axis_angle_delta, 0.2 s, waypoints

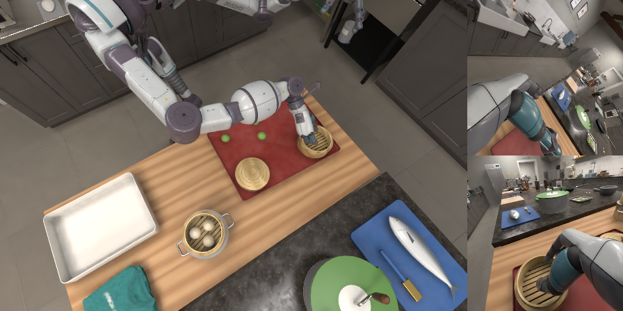R 907 76 89, 52 32 -79, 48 -87 -4, 24, tips 21 27 153, 22 89 155, 9 54 92. L 753 322 428, 31 -90 -32, -87 -40 30, 119, tips 21 14 152, 30 -130 154, 6 -130 154. Base. Camera 897 -517 996, -23 31 -92, 81 59 0

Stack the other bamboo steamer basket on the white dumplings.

right position: 0.1 0.5 0.0; rotation: 0.73 -0.58 0.35 0.3; gripper: 2.5; thumb: 0.0 0.0 0.0; index: -0.1 0.0 0.0; middle: 0.0 0.0 0.0
left position: 0.0 -0.1 0.1; rotation: 0.24 -0.33 -0.91 0.5; thumb: 0.0 0.0 0.0
base: 0.0 0.0 0.0
